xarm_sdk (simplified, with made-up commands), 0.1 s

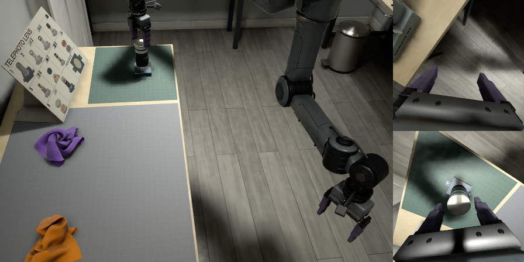R 291 -420 162, -1 0 -100, -27 96 0, 72. L 152 622 127, 12 4 -99, 12 -99 -3, 94. Base. Camera 773 876 1008, -36 -60 -71, -87 49 4
right.set_servo_cartesian([291.3, -419.7, 161.7, -179.8, -0.5, -164.1])
right.set_gripper_position(655)
left.set_servo_cartesian([152.4, 621.7, 127.4, -178.5, -6.9, 6.8])
left.set_gripper_position(850)
base.move(0.0, 0.0, 0.0)

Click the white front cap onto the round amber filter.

right.set_servo_cartesian([281.4, -434.6, 182.7, -179.8, -0.5, -164.1])
left.set_servo_cartesian([152.3, 621.6, 127.2, -178.5, -6.9, 6.8])
base.move(0.0, -0.1, 0.0)
